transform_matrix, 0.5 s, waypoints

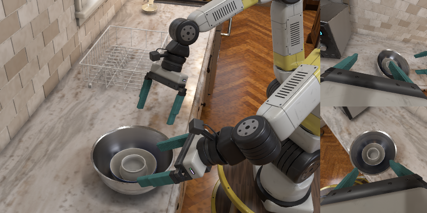R 506 112 221, 22 41 -89, 89 -46 0, 110. L 449 391 288, 81 -15 -57, -16 -99 3, 110. Camera 324 990 901, 15 -79 -59, -98 -21 3
right matrix: 0.411 0.886 0.215 0.506 0.788 -0.464 0.405 0.112 0.459 0.003 -0.889 0.221; gripper: 0.110
left matrix: 0.570 -0.159 0.806 0.449 -0.063 -0.987 -0.150 0.391 0.819 0.035 -0.573 0.288; gripper: 0.110

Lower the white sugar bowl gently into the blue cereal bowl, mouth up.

done
